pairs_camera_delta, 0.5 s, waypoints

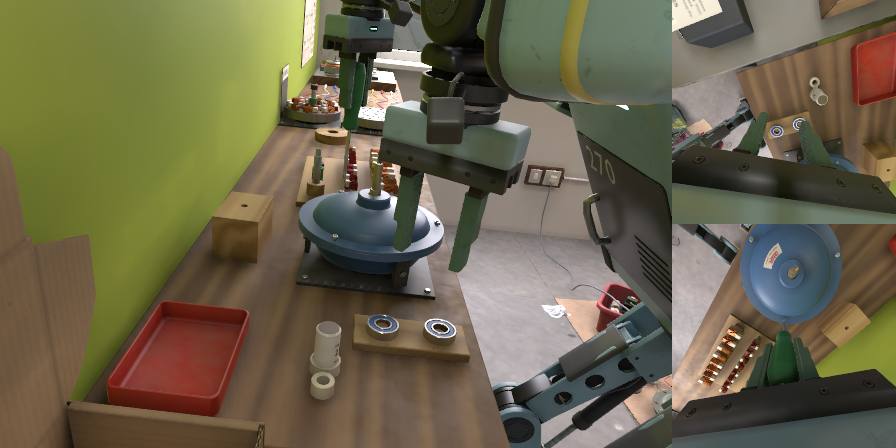R 27 -196 799, -9 90 42, -66 25 -70, 27. L 87 20 467, -11 90 42, -83 -31 46, 45. Base. Camera 387, 9 -90 -42

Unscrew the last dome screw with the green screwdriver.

R: position x=-1 y=-5 z=-3 rotation rx=-5.8 ry=+56.4 rz=+25.9 grip=-27 | L: position x=+0 y=+0 z=+0 rotation rx=+0.0 ry=+0.1 rz=+0.1
